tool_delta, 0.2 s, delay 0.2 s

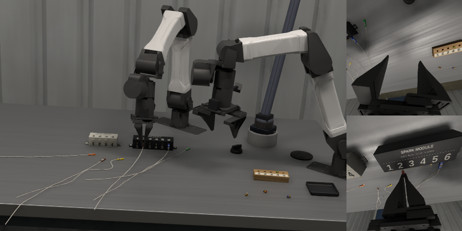R -56 667 1684, 0 96 -26, 100 0 1, 4. L 184 583 1608, -5 100 0, 82 4 -56, 75. Camera 699, 2 32 95, 100 -6 0

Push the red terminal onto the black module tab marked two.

R503500500499500500496 L500500500
